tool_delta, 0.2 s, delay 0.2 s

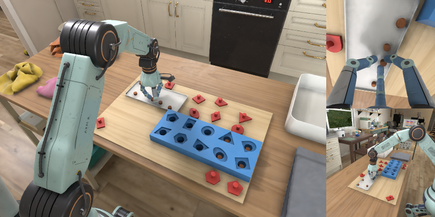R -100 691 753, 0 100 0, -71 0 -70, 19, tips 0 -17 147, 15 9 147, -16 9 147. Base. Camera 1526, -6 71 70, 100 8 0

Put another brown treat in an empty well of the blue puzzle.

R572515465500500507496t500501499i498499499m502499499 B500500500
